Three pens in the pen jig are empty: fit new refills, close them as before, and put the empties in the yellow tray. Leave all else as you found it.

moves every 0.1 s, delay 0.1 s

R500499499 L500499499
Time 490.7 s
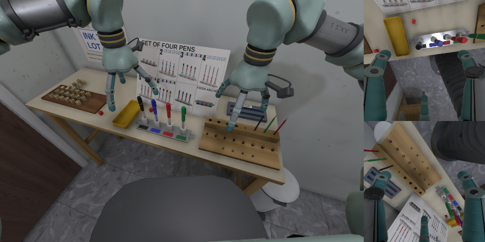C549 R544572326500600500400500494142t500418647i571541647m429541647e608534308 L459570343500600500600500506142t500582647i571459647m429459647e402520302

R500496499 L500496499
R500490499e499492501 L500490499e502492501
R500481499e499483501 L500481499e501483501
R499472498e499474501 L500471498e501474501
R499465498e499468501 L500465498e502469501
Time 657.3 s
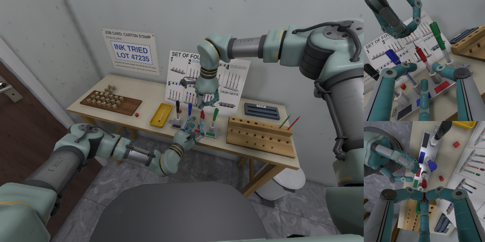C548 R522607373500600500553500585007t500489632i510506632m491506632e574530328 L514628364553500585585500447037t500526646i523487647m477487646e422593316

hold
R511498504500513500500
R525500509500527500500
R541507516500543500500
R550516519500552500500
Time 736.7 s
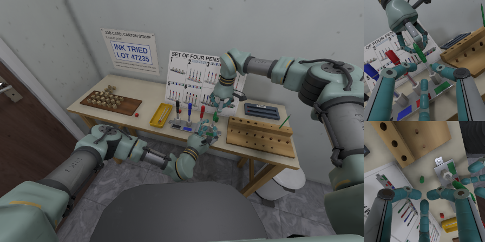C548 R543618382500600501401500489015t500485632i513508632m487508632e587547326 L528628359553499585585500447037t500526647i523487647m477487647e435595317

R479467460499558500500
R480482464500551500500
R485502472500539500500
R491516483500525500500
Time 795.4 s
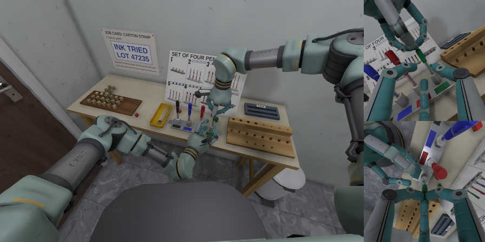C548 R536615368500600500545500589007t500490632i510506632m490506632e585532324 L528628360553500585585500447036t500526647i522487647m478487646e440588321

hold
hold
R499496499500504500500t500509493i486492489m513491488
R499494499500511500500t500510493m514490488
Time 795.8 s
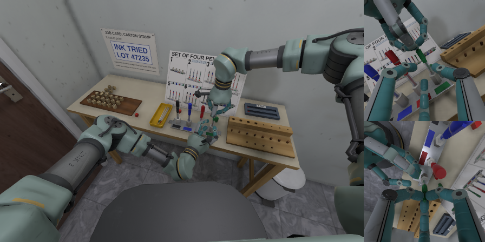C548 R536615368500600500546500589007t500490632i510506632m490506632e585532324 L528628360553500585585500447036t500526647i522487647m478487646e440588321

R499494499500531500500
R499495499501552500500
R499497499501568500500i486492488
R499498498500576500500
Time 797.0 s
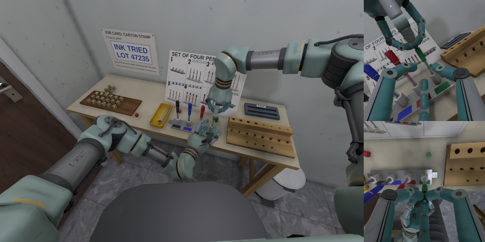C548 R536614368500600500549500413006t500490632i510506632m490506632e587535324 L528628359553500585585500447036t500526647i522487647m478487646e440588321

R499498499500580500500
R499498499500580500500
R499498499500580500500
R499498498500580500500
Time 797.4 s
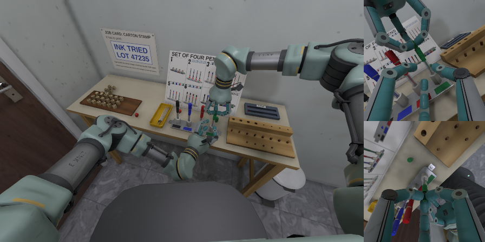C548 R536614368500600500465500406006t500490632i510506632m490506632e588537324 L528628359553500585585500447036t500526647i522487647m478487646e440588321

R499498498500580500500
R499498498500580500500
R499498498500580500500e498506502
R499498499500580500500
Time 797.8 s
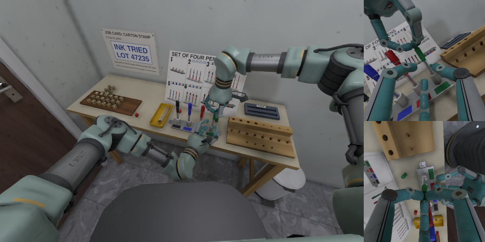C548 R536614368500600500406500465006t500490632i510506632m490506632e589540324 L528628359553500585585500447036t500526647i522487647m478487646e440588321

R499498499500580500500
R499499499500577500500
R499501499500560500500
R499503498500540500500t500508495i489494492m511492491
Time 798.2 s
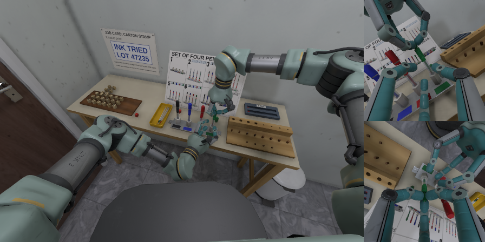C548 R536614368500600500411500545006t500490632i510506632m490506632e589542324 L528628359553500585585500447036t500526647i522487647m478487646e440588321

R499503498500521500500t500503498i496498497m504497497
Rt500499500i501500500m499500500
Rt500498500i502501500m498501500
Rt500497500i503502500m498502500
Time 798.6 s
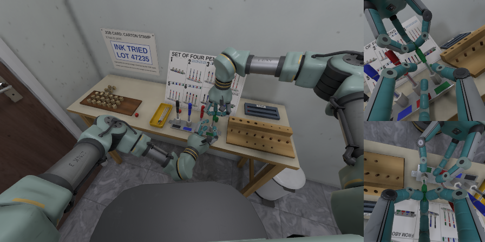C548 R536615368500600500420500560009t500488633i511506632m489506633e590544324 L528628360553500585585500447036t500526647i522487647m478487646e440588321

hold
R499498499i501501500
R499493499500496500500t500499500
R499489499500489500500t500499500
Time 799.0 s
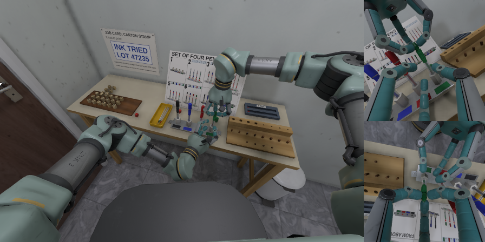C548 R536615368500600500420500560013t500486632i513507632m488508633e590543324 L528628359553500585585500447036t500526647i522487647m478487646e440588321

R499489499500469500500
R499492499500448500500
R499496499500431500500
R499497499500424500500
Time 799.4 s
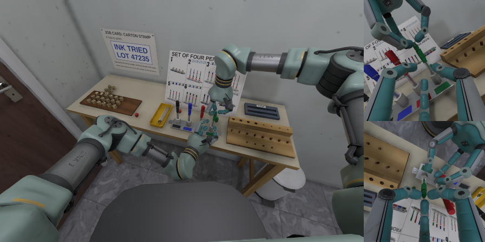C548 R536613368500600500402500520014t500485632i513507632m488508633e589541324 L528628359553500585585500447036t500526647i522487647m478487646e440588321

R499498499500421499500
R499498499500420500500
R499498499500419500500
R499499498500419500500
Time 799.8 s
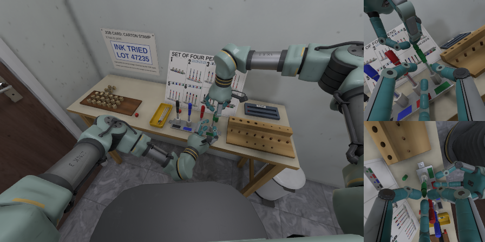C548 R535613368500600500421500439014t500485632i513507632m488508633e588538324 L528628359553500585585500447036t500526647i522487647m478487646e440588321

R500498498500419500500
R499498498500419500500
R499498499500420500500
R499499499500420500500
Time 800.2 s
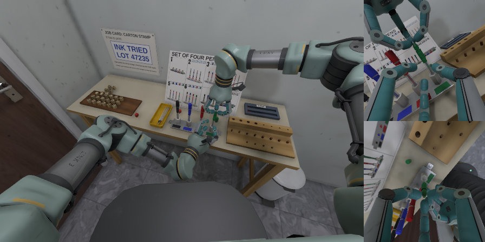C548 R536613368500600500496500400014t500485632i513507632m488508633e588536324 L528628359553500585585500447036t500526647i522487647m478487646e440588321

R499499499501420500500
R499499499500419500500
R499498498500419500500
R499498499500419500500
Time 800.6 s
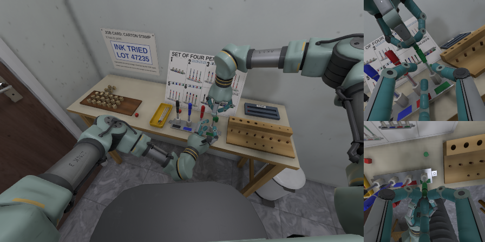C548 R535613368500600500574500432014t500485632i513507632m488508633e587534324 L528628359553500585585500447036t500526647i522487647m478487646e440588321

R500498499500419500500
R499498499500419500500
R499498499500419500500
R499499498500420500500
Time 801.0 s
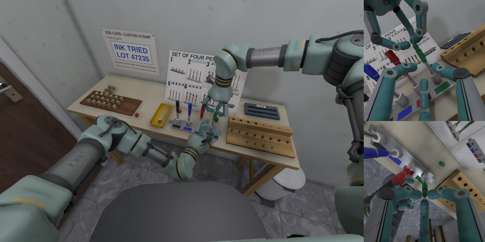C548 R536613368500600500599500513014t500485632i513507632m488508633e586532324 L528628359553500585585500447036t500526647i522487647m478487646e440588321

R499499498500420500500
R499500498500422500500
R499504499500436500500
R500508499500453500500
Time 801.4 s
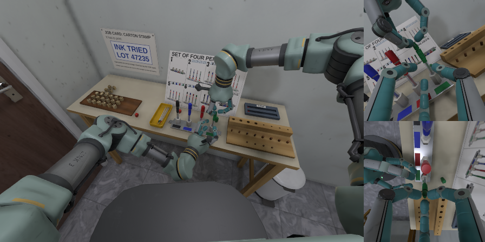C548 R536613368500600500557500582014t500485632i513507632m488508633e586531324 L528628359553500585585500447036t500526647i522487647m478487646e440588321

R500508499500472500500
hold
hold
hold
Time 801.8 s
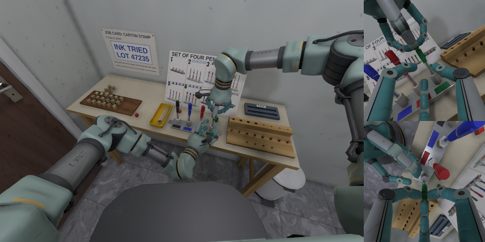C548 R536615368500600500536500593014t500485632i513507632m488508633e586533324 L528628359553500585585500447036t500526647i522487647m478487646e440588321

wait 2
Rt500505500i496498500m504497500
hold
Rt500505500m504497500
Rt500501499i498499499m503498498
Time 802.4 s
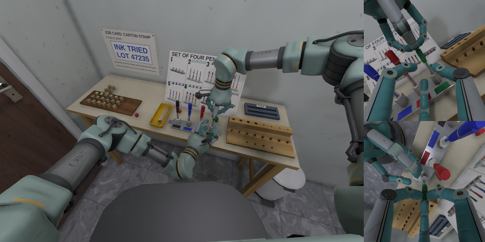C548 R536615368500600500536500593008t500489633i511506633m490506633e586533324 L528628359553500585585500447036t500526647i522487647m478487646e440588321

Rt500505495i492495493m509495492
Rt500509492i486492488m514492487
R499497499500504500500t500511492i485492487m515492487
R499495499500512500500t500510493i485492488e496497501
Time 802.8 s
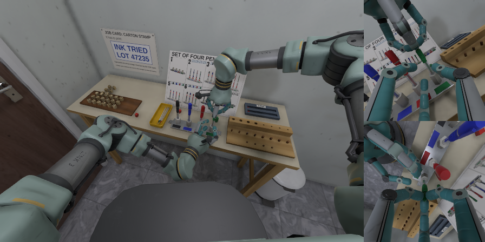C548 R536616368500600500537500593007t500489632i511506632m490506632e586533324 L528628360553500585585500447036t500526647i522487647m478487646e440588321

R499494498500528500500
R499494499501548500500
R499496498500564500500
R499497499500574500500
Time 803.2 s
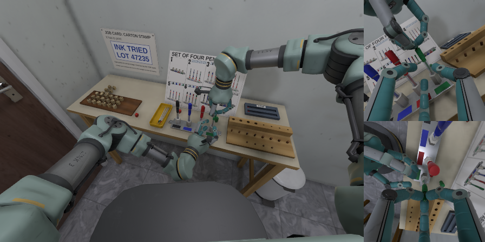C548 R536614368500600500571500571007t500489632i511506632m490506632e586532324 L528628359553500585585500447036t500526647i522487647m478487646e440589321

R499498499500578500500
R499498499500580500500
R499498498500581499500
R499498498500581500500
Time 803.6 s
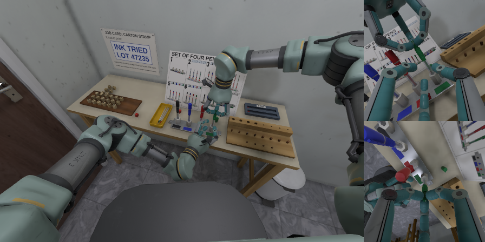C548 R536614368500600500600500494007t500489632i511506632m491506632e586533324 L528628359553500585585500447036t500526647i522487647m478487646e440589321

R499498499500581500500
R499498499501581500500
R499498498500581500500
R499498498500581500500
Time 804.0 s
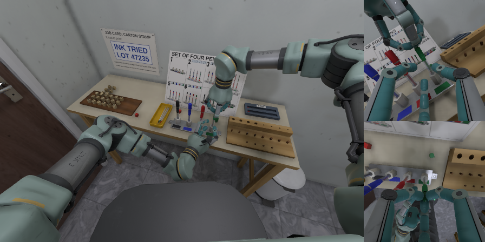C548 R536614368500600500559500419007t500489632i511506632m491506632e587535324 L528628359553500585585500447036t500526647i522487647m478487646e440589321

R499499498500581500500
R499499499500581500500
R499499499500580500500
R499498498500580500500e498506502
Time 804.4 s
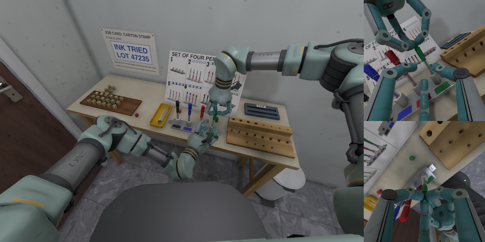C548 R536614368500600500476500403007t500489632i511506632m491506632e588538324 L528628359553500585585500447036t500526647i522487647m478487646e440589321

R499498499500580500500
R499498499500581500500
R499498499500581500500
R499498498500581500500
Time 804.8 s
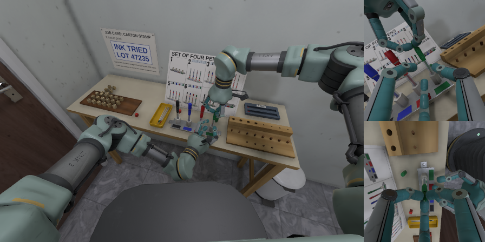C548 R536614368500600500411500455007t500489632i511506632m491506632e589539324 L528627359553500585585500447036t500526647i522487647m478487646e440588321

R499499498500581500500
R499499498500581500500
R499500499500570500500
R499502499500550500500
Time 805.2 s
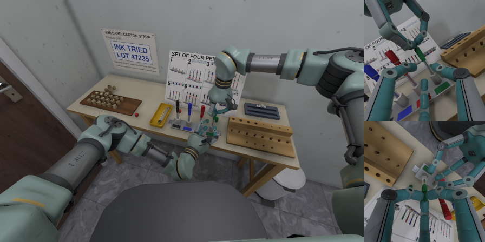C548 R536614368500600500407500538007t500489632i511506632m491506632e590542324 L528627359553500585585500447036t500526647i522487647m478487646e440588321

R499504499500529500500t500505496i492496494m508496494
R500503499500514500500t500500501i499500500m501500500
Rt500498500i501501500m499501500
R499499499t500497500i502501500m497501500
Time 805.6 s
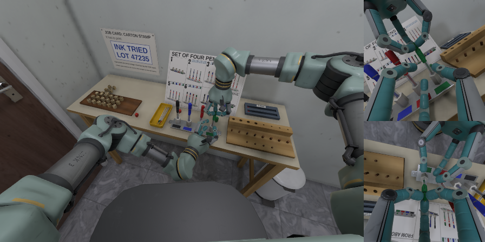C548 R536615368500600500420500560009t500488632i511506632m490507633e590544324 L528627360553500585585500447036t500526647i522487647m478487646e440588321

Ri502501500
hold
R499496498500498499500t500499500
R499490498500494499500
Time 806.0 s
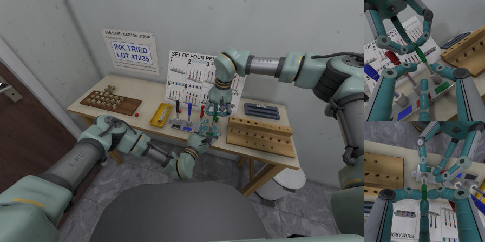C548 R536615368500600500420500560013t500486632i513507632m488507632e590544324 L528627359553500585585500447036t500526647i522487647m478487646e440588321

R499488498500480500500
R499490499500458500500
R499494499500439500500t500499501
R499497499500427500500
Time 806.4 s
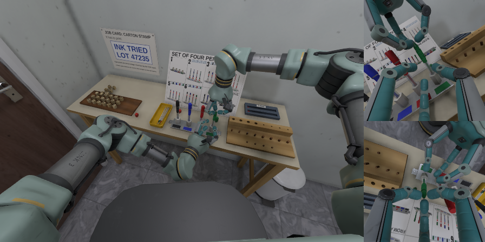C548 R536613368500600500404500529013t500486632i513507632m488507632e590541324 L528627359553500585585500447036t500526647i522487647m478487646e440588321

R499498499500422500500
R499499499500420500500
R499498499500419500500
R499498498500419500500
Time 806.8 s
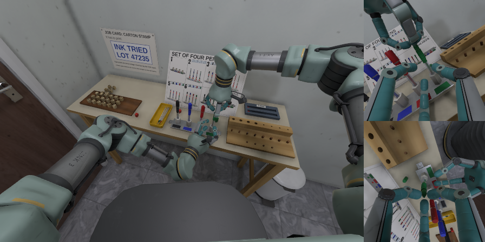C548 R536613368500600500415500448014t500485633i513507632m488507632e589539324 L528627359553500585585500447036t500526647i522487647m478487646e440588321

R499498498500419500500
R500498498500419500500
R499498499500419500500
R499499499501420500500e494491501
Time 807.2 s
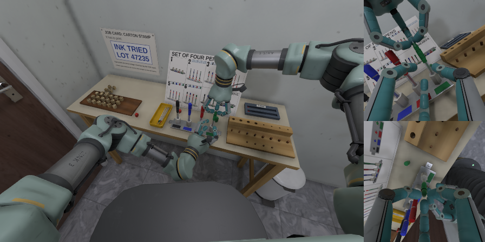C548 R536613368500600500485500401014t500485633i513507632m488507632e588536324 L528627359553500585585500447036t500526647i522487647m478487646e440588321

R499499499500420500500
R499498499501420500500
R499498499500419500500
R500499498500419500500
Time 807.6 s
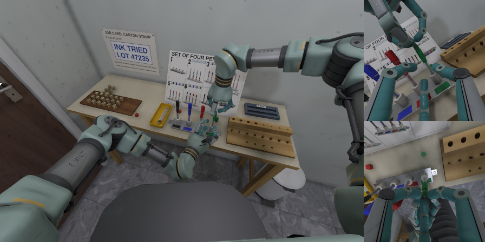C548 R536613368500600500566500425014t500485633i513507632m488507632e587533324 L528627359553500585585500447036t500526647i522487647m478487646e440588321

R499498498500419500500
R499498499500419500500
R499498499500419500500
R499499499500420500500
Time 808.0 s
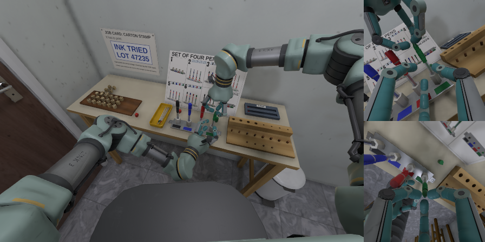C548 R536613368500600500600500502014t500485633i513507632m488507632e586532324 L528628359553500585585500447036t500526647i522487647m478487646e440588321

R499499499500420500500
R499499499500420500500
R500502499500428500500
R500507498500444500500
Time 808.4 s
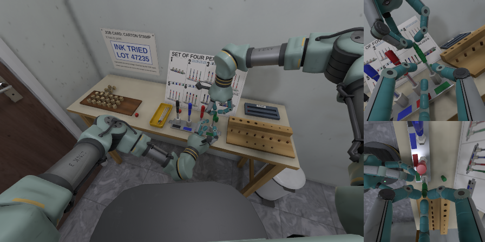C548 R536613368500600500564500576014t500485633i513507632m488507632e586531324 L528628359553500585585500447036t500526647i522487647m478487646e440588321

R499509498500463500500
R499507498500480500500
hold
hold
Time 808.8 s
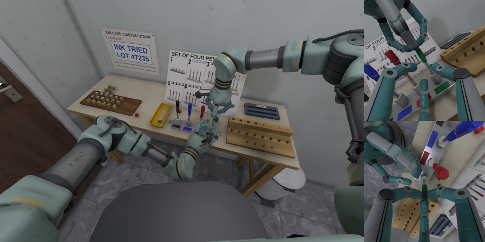C548 R536616368500600500537500593014t500485633i513507632m488507632e586532324 L528628359553500585585500447036t500526647i522487647m478487646e440588321

hold
hold
Rt500504500i496498500m503498500
Rt500505500m504498500
Rt500505500i496498500m504498500
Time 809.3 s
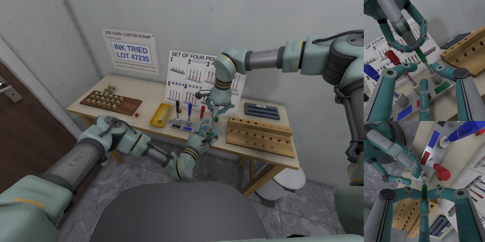C548 R536616368500600500536500593009t500488633i511506633m489506633e586532324 L528628359553500585585500447036t500526647i522487647m478487646e440588321

Rt500502498i497499498m502499498
Rt500505495i491495493m508495493
Rt500509492i486492488m513492488
R499498499501501500500t500511492i485491487m515492488
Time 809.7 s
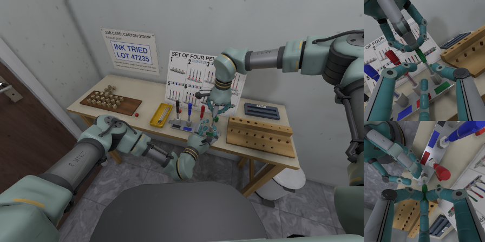C548 R536616368500600500536500593007t500489632i510506632m490505632e586532324 L528628360553500585585500447036t500526647i522487647m478487646e440588321

R499495499501507500500i486491488
R499493499500518500500t500510493
R499493499500538500500
R499495499500557500500
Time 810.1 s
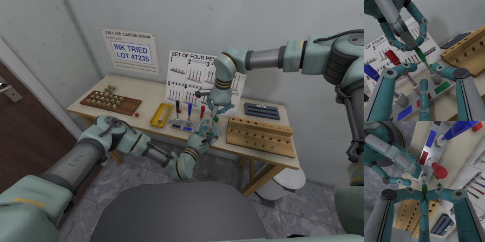C548 R536615368500600500551500586007t500489632i510506632m490505632e586532324 L528628359553500585585500447036t500526647i522487647m478487646e440588321

R499497499500570500500
R499498498500577500500
R499498498500579500500
R499498498500580500500e498503502
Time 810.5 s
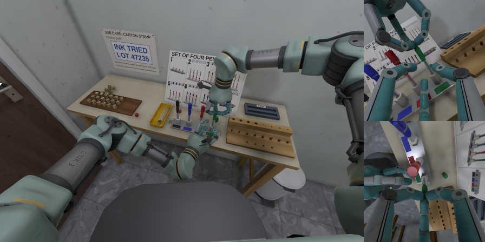C548 R536614368500600500597500526007t500489632i510506632m490505632e587533324 L528628359553500585585500447036t500526647i522487647m478487646e440588321

R499498499500581500500
R499498499500581499500
R499498499500581499500
R499498499500581500500
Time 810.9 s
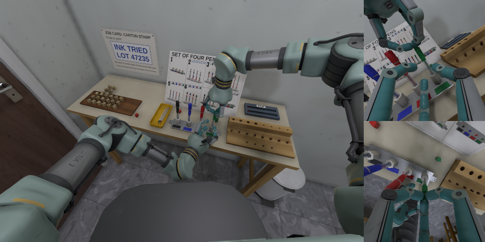C549 R536615361500600500582500443007t500489632i510506632m490505632e587534317 L529628352553500585585500447036t500526647i522487647m478487646e441589314

R499498498501581500500
R499498498501581500500
R499498498500580500500
R499498499500580500500
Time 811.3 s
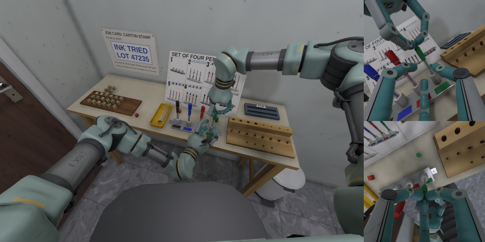C549 R536615361500600500509500400007t500489632i510506632m490505632e588536317 L529628352553500585585500447036t500526647i522487647m478487646e441589314

R499498499500581500500
R499498499500581500500
R499498499500581500500
R499498498500581500500
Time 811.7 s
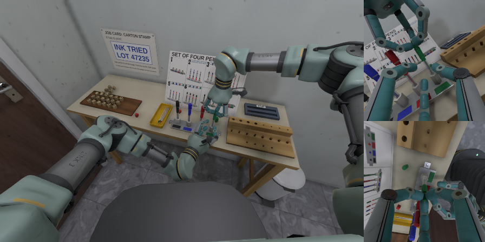C549 R536615361500600500430500429007t500489632i510506632m490505632e589539317 L529628352553500585585500447036t500526647i522487647m478487646e441589314

R499498498500581500500
R499498498500581500500
R499498499500580500500
R499499499500577500500e498509502
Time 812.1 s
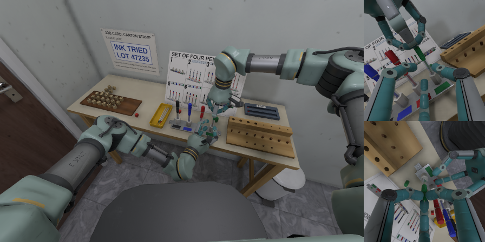C549 R536615361500600500400500508007t500489632i510506632m490505632e590542317 L529628352553500585585500447036t500526647i522487647m478487646e441589314

R499502499500560500500
R499504498500540500500t500508495i489493491m511495492
R499505498500521500500t500503498i496497497m504498497
Rt500499500i501500500m499500500
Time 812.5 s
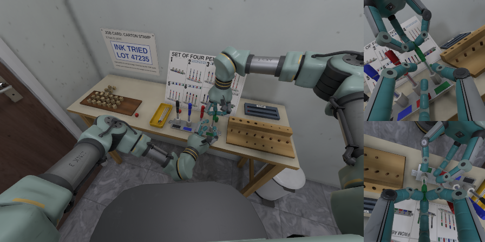C548 R536616368500600500419500558007t500489632i510506632m490505632e590544325 L528628359553500585585500447036t500526647i522487647m478487646e440589321

Rt500498500i502501500m498501500
Rt500497500i502502500m498501500
hold
R499497499
R499492499500496500500
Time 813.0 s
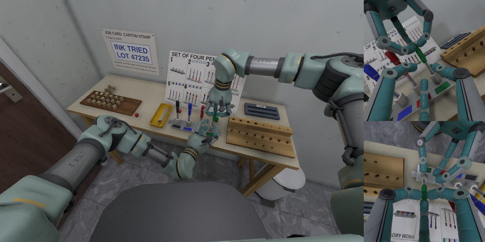C548 R536616368500600500420500560012t500486632i512508632m488506632e590545324 L528628359553500585585500447036t500526647i522487647m478487646e440589321

R499487499500489500500m499501500
R499487499501469500500
R499492498501448500500t500499500
R499496498500431499500
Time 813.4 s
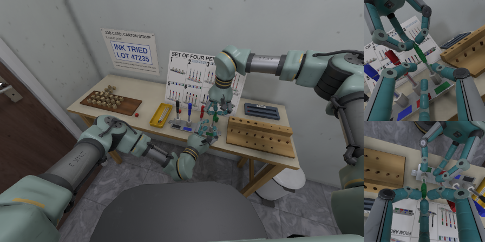C548 R535613368500600500411500545013t500486632i513508632m488507632e590542324 L528628359553500585585500447036t500526647i522487647m478487646e440589321

R500498499500424499500
R499498499500421499500
R500498499500420500500
R499498499500419500500
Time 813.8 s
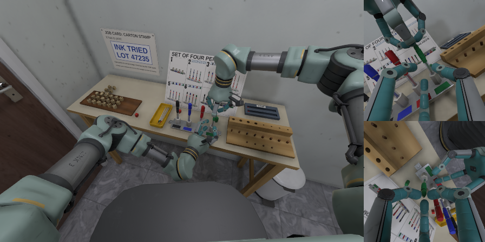C548 R536613368500600500405500467014t500485632i513508632m487507632e589539324 L528628360553500585585500447036t500526647i522487647m478487646e440589321

R499499499500419500500
R499499499500419500500
R499498499500420500500
R499498498500420500500
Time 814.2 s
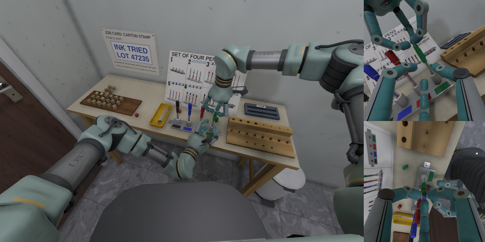C548 R536613368500600500464500407014t500485632i513508632m487507632e588537324 L528628359553500585585500447036t500526647i522487647m478487646e440589321

R499498498500419499500
R499498498500419500500
R499498499500419500500
R499499499500420500500
